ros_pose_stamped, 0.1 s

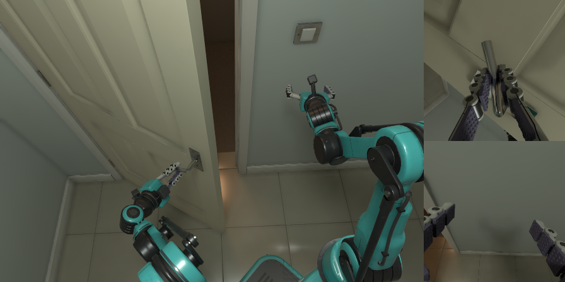R 474 -583 1075, 53 -67 -53, -78 -62 0, 116. L 635 -65 983, 26 -86 -43, 71 -13 69, 15. Camera 184 135 1990, 38 -32 -87, -73 -68 -7
right_pose: {position: {x: 0.4737, y: -0.5833, z: 1.0748}, orientation: {x: 0.786, y: -0.381, z: 0.438, w: 0.212}}
right_gripper: {position: 0.1159}
left_pose: {position: {x: 0.6348, y: -0.0654, z: 0.9833}, orientation: {x: 0.746, y: 0.401, z: -0.107, w: 0.521}}
left_gripper: {position: 0.0151}

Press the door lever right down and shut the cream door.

right_pose: {position: {x: 0.4746, y: -0.5837, z: 1.0742}, orientation: {x: 0.786, y: -0.381, z: 0.437, w: 0.212}}
right_gripper: {position: 0.1160}
left_pose: {position: {x: 0.6465, y: -0.1362, z: 0.9776}, orientation: {x: 0.727, y: 0.440, z: -0.085, w: 0.520}}
left_gripper: {position: 0.0000}
